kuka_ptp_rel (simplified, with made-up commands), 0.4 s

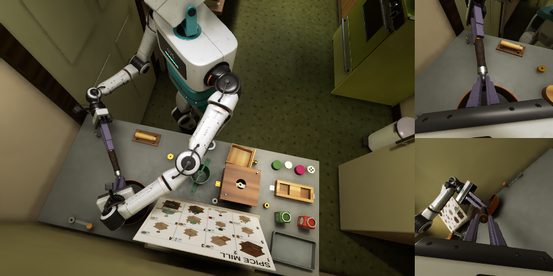R joints 28 5 -22 82 -100 62 0, 547 84 950, 23 95 -22, 40 -30 -87, 25. L joints 74 29 -69 32 -68 95 -102, 580 223 913, -16 -65 -74, -97 23 0, 11. Torso joints 382. Base. Camera 408 559 1866, -25 -28 -93, -82 57 5

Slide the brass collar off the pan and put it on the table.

R: PTP_REL {A1 -0.25, A2 0.44, A3 0.19, A4 0.50, A5 0.26, A6 0.22, A7 0.07}
R: GRIP(0.0)
L: PTP_REL {A1 0.00, A2 0.02, A3 0.00, A4 0.05, A5 0.00, A6 -0.01, A7 0.03}
L: GRIP(0.2)
